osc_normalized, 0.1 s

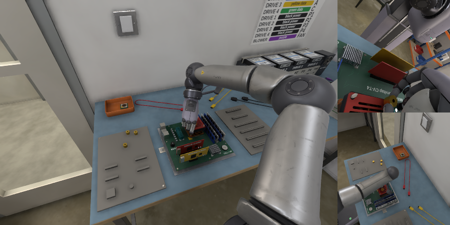R 403 -299 58, 1 -1 -100, -71 70 -1, 4, tips 15 27 90, 16 49 92, 5 38 53, -8 36 47. Base. Head -30 42. Camera 123 -43 477, 64 -37 -67, -50 -87 0

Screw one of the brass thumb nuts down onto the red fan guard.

[-0.001, 0.003, -0.001, 0.004, -0.009, -0.315, 1.00, 0.000, 0.000, 0.000, 0.000, 0.000, 0.000, 0.000, 0.000, 0.000, 0.000, 0.000, 0.000, 0.000, 0.000, 0.000, 0.000, 0.000]
